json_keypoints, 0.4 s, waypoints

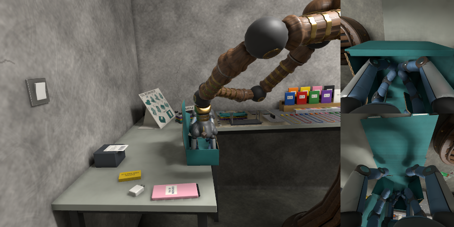R 698 -130 845, 13 40 -90, -70 68 20, 73, tips 0 -46 179, 46 0 178, -2 47 179, -47 2 179. L 694 33 811, 3 -1 -100, 70 72 1, 11, tips 0 16 171, 15 1 171, 1 -15 171, -15 1 172. Base. Camera 701 992 1236, 14 -97 -21, -99 -13 -8
{"right": {"points": [682.3, -178.1, 953.9, 730.6, -161.3, 835.9, 665.7, -97.9, 854.7], "thumb": [0.0, -45.7, 178.9], "index": [45.8, -0.4, 178.5], "middle": [-1.6, 46.5, 179.3], "ring": [-47.2, 2.1, 179.2]}, "left": {"points": [690.9, 35.0, 930.7, 705.1, 44.3, 810.9, 683.4, 22.1, 810.7], "thumb": [0.0, 15.7, 170.7], "index": [15.3, 0.9, 171.0], "middle": [0.9, -14.8, 171.2], "ring": [-15.0, 1.4, 171.6]}, "base": [0.0, 0.0, 0.000]}

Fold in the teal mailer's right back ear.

{"right": {"points": [676.3, -216.1, 951.8, 727.0, -200.3, 834.7, 662.9, -136.2, 851.9], "thumb": [0.0, -45.8, 179.6], "index": [45.5, -0.4, 178.7], "middle": [0.1, 46.4, 179.5], "ring": [-47.4, 0.6, 179.6]}, "left": {"points": [687.4, 34.9, 911.4, 707.1, 50.6, 791.3, 671.6, 14.3, 791.5], "thumb": [0.0, 25.7, 177.5], "index": [24.8, 0.2, 176.8], "middle": [0.3, -25.1, 177.0], "ring": [-25.8, 0.0, 177.7]}, "base": [0.0, -0.1, 0.000]}
